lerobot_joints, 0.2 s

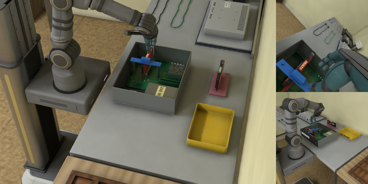R joints -2 -1 7 114 40 67 -98, 371 158 167, 0 0 -100, 0 100 0, 42, tips 12 12 105, 18 67 106, 3 67 105. Torso joints 442. Base. Camera 747 -1154 1201, -23 69 -69, 95 30 -1
{"j1.pos": -2.1, "j2.pos": -0.9, "j3.pos": 6.8, "j4.pos": 114.0, "j5.pos": 40.5, "j6.pos": 66.8, "j7.pos": -97.7, "grip.pos": 52, "thumb_x.pos": 12.2, "thumb_y.pos": 12.4, "thumb_z.pos": 104.5, "index_x.pos": 17.8, "index_y.pos": 66.6, "index_z.pos": 105.7, "middle_x.pos": 3.4, "middle_y.pos": 66.7, "middle_z.pos": 105.3, "t1.pos": 442.0, "forward.pos": 0.0, "left.pos": 0.0, "turn_left.pos": 0.0}

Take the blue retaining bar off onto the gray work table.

{"j1.pos": -2.1, "j2.pos": -1.2, "j3.pos": 6.8, "j4.pos": 115.8, "j5.pos": 40.9, "j6.pos": 65.6, "j7.pos": -98.8, "grip.pos": 39, "thumb_x.pos": 12.2, "thumb_y.pos": 18.4, "thumb_z.pos": 104.5, "index_x.pos": 17.8, "index_y.pos": 61.6, "index_z.pos": 105.7, "middle_x.pos": 3.4, "middle_y.pos": 61.7, "middle_z.pos": 105.3, "t1.pos": 442.0, "forward.pos": 0.1, "left.pos": -0.2, "turn_left.pos": 0.0}
